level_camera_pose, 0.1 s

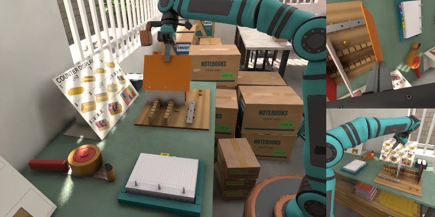R 3 276 872, -11 86 -50, -17 -51 -84, 1. Base. Camera 1369, -3 51 86, 100 5 0
R501569468489586450483449416001 B500500500

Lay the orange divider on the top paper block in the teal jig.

R500575450486576437484435425000
